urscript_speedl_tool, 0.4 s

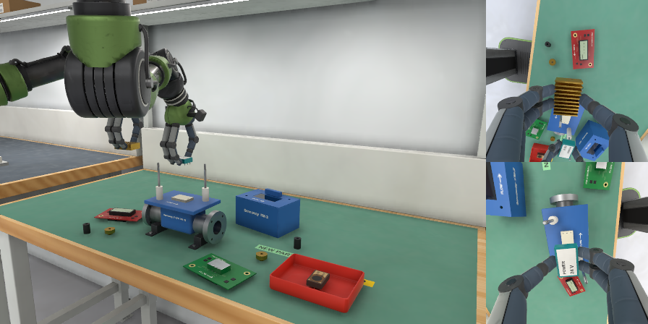R -160 188 946, 0 100 0, -54 0 -84, 27, tips 0 -22 145, 12 22 146, -12 22 146. L -316 156 996, 0 100 0, 38 0 93, 33, tips 0 26 145, 12 -24 146, -12 -24 146. Base. Camera 404, 0 21 98, 100 0 0

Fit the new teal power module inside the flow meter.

speedl(in_tool([0.002, 0.001, 0.109, 0.00, 0.00, 0.00]), a=5) # right
rq_move(231) # right
set_thumb([0.000, 0.000, 0.000]) # right
set_index([0.000, 0.000, 0.000]) # right
set_middle([0.000, 0.000, 0.000]) # right
speedl(in_tool([0.000, 0.000, 0.000, 0.00, 0.00, 0.00]), a=5) # left
rq_move(219) # left
set_thumb([0.000, 0.000, 0.000]) # left
set_index([0.000, 0.000, 0.000]) # left
set_middle([0.000, 0.000, 0.000]) # left
set_base([0.000, 0.000, 0.000])
